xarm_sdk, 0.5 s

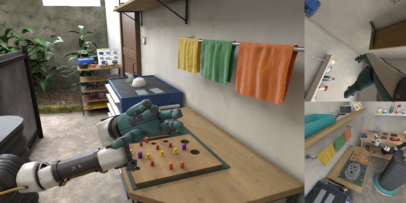R 550 -313 358, -12 -95 29, 94 -1 35, 96, tips 15 -12 123, 24 105 124, 6 106 125, -10 40 66, -22 39 60. Base. Camera 523 -682 535, 10 95 -31, 99 -11 -2
arm.set_servo_cartesian([549.9, -313.4, 357.9, 50.2, 62.8, -44.1])
arm.set_gripper_position(850)
arm.move_thumb(15.1, -12.3, 123.0)
arm.move_index(23.7, 105.4, 124.3)
arm.move_middle(6.1, 106.3, 125.3)
arm.move_ring(-10.2, 39.7, 66.3)
arm.move_little(-21.6, 39.0, 59.9)
base.move(0.0, 0.0, 0.0)

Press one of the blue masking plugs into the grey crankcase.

arm.set_servo_cartesian([525.5, -279.4, 432.3, 1.5, 34.9, -74.6])
arm.move_thumb(14.9, -12.0, 123.1)
arm.move_middle(5.4, 106.3, 125.3)
arm.move_ring(-10.4, 39.8, 66.9)
arm.move_little(-20.7, 39.2, 59.7)
